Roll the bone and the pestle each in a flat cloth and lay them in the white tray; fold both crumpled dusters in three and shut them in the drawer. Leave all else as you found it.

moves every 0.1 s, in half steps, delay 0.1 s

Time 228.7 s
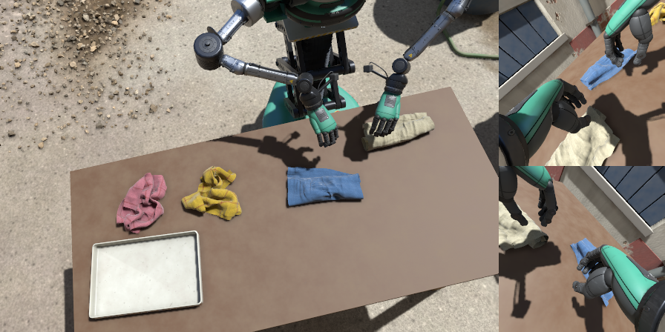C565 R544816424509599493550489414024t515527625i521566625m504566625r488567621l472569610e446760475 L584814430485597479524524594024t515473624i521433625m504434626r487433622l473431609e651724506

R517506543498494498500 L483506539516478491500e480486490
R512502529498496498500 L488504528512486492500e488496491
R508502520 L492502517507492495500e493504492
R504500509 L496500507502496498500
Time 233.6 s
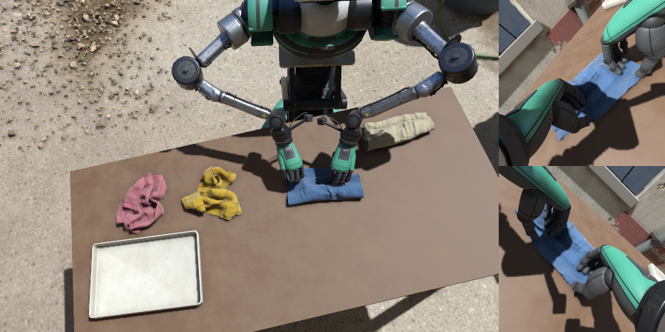C565 R516833397509599491530489405024t515527625i521566625m504566625r488567621l472569610e428767459 L548832394492599491527511596024t515473624i521433625m504434626r487433621l473431609e631744439

R502506500
R500506500 L498502500
R500506500 L498502500
R500506500 Lr499499501
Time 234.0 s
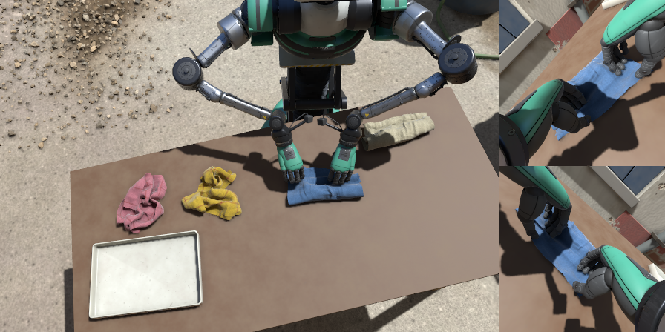C565 R516834397509599491530489405024t515527625i521566625m504566625r488567621l472569610e429767459 L548833394492599491527511596024t515473624i521433625m504434626r488433621l473431609e631745439

R500506500 L500502500
hold
hold
L500502498r500499500
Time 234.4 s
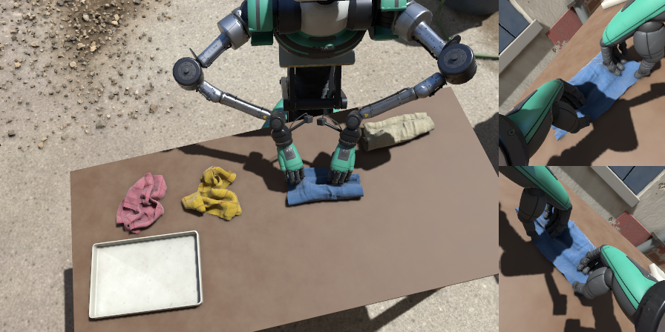C565 R516835397509599491530489405024t515527625i521566625m504566625r488567621l472569610e429768459 L548833394492599491527511596024t515473624i521433625m504434626r487433622l473431609e630745439

Rt500500499
Lr500499499
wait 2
R500504498
Rt500498501r500499500l501498500 L500502500
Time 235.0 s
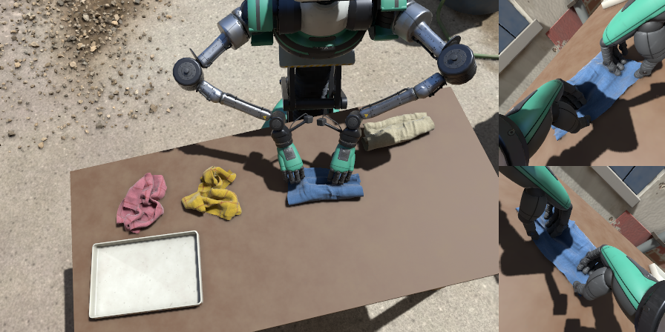C565 R516835397509599491530489405024t515528624i521566625m504566625r488567621l472569610e429768459 L548833394492599491527511596024t515473624i521433625m504434626r488433621l473431609e630745439

Rt501503500i500497500m500499500r500494500l501493500 L500504500r500500501
Rt501506499i500496499m500498499
R498506500m500498499r500495500 L500504498
Rt500502500m500498500r500497500l500498500
Rt500499500
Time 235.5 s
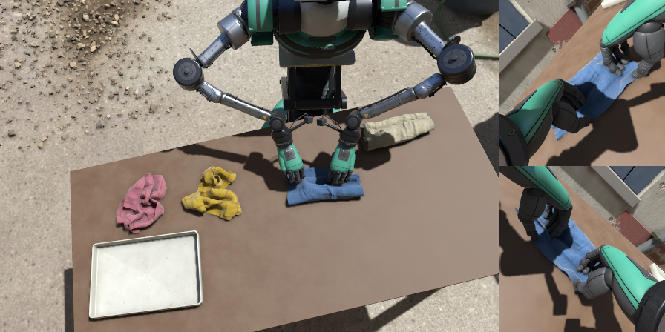C565 R516835397509599491530489405016t516532623i521563625m504564625r488561621l473563610e429768459 L548834394492599491527511596024t515473624i521433625m504434626r488433622l473431609e630745439

Rt500497501i500501500
Ri500501501r500499500l500499500
Rt500498501i500500501 Lt500498500m500503500r500503500l500503500
R500504498t500507498i500495499m500497499 L500504498t500495500i500503501m500505500r500506500l500505500
R500504496t501517494i499489496m500494498r500499500l500499500 L500504496m500506500l500505500
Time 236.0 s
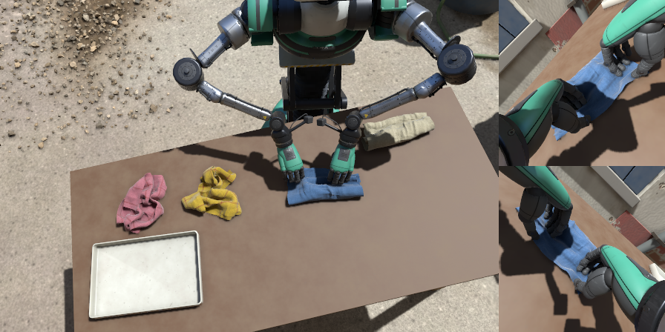C565 R516835397509599491530489405015t516533623i521563625m504563625r488559621l473561610e429768459 L548834394492599491527511596022t515472624i521433625m504435626r488435622l473433610e630745439

R500504494t502524490i499486495m500492497r500498500 L500504494t500496500i500505500m500506500r500506500l500506500
R502502494t502518493l500498500 L498504494t500496500i500507500m500506500r500506500l500506500
R502502496i500490497m500496499r500498500 L498504496t500496500m500506499r500506500l500506500
R502502496i500491497m500497500r500498500l500497500 L498504496t500496500i500506499m500506499r500506500l500506500
